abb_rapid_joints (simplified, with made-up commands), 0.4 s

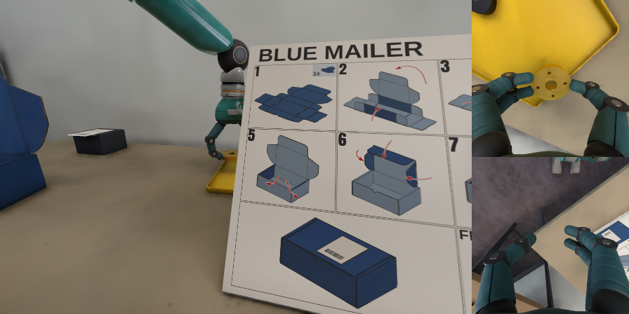R joints 77 105 -45 130 111 -81 -42, 367 -305 943, 0 13 -99, -1 99 13, 44, tips 0 -31 145, 12 30 147, -12 30 146. L joints -52 136 50 86 116 -59 1, 498 422 828, 0 2 -100, -96 29 1, 51, tips 0 37 135, 12 -31 131, -12 -31 131. Torso joints 409. Base. Head 46 18. Camera 164 67 982, 66 68 -31, 72 -70 0
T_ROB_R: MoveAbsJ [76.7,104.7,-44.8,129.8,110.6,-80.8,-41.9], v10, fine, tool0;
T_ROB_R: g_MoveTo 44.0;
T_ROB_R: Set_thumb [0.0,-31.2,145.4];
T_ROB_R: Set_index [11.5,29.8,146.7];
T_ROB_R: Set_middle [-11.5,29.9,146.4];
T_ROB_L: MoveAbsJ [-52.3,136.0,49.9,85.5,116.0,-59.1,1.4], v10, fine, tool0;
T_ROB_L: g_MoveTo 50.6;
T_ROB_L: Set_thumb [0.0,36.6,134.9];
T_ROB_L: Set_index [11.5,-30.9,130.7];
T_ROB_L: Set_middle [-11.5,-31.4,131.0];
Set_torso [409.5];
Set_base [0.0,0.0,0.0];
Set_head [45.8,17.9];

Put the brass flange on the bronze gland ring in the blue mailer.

T_ROB_R: MoveAbsJ [76.6,104.7,-44.9,129.9,110.6,-80.7,-41.9], v10, fine, tool0;
T_ROB_R: g_MoveTo 44.4;
T_ROB_R: Set_thumb [0.0,-31.5,144.9];
T_ROB_R: Set_index [11.5,30.1,146.7];
T_ROB_R: Set_middle [-11.5,29.1,146.6];
T_ROB_L: MoveAbsJ [-42.7,117.3,45.3,109.7,101.1,-61.8,3.2], v300, fine, tool0;
T_ROB_L: g_MoveTo 35.6;
T_ROB_L: Set_thumb [0.0,25.2,132.9];
T_ROB_L: Set_index [11.5,-23.6,128.4];
T_ROB_L: Set_middle [-11.5,-24.2,128.7];
